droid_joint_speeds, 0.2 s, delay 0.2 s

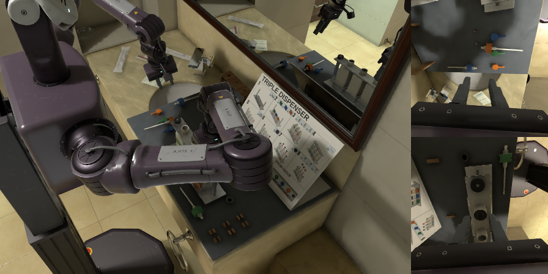R joints 103 38 -110 115 -63 7 77, 418 -76 204, 0 20 -98, -100 -1 0, 35. L joints 124 53 -131 125 -73 -8 -124, 440 277 230, 23 19 -95, -96 19 -20, 34. Torso joints 785. Base. Camera 31 -716 1080, 35 58 -73, 87 -50 1

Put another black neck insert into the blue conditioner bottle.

[0.06, 0.38, -0.21, -0.29, -0.08, 0.22, -1.14, 0.62, 0.00, 0.01, 0.00, 0.00, 0.00, 0.00, -0.01, 0.69, 0.000, 0.000, 0.000, 0.00]
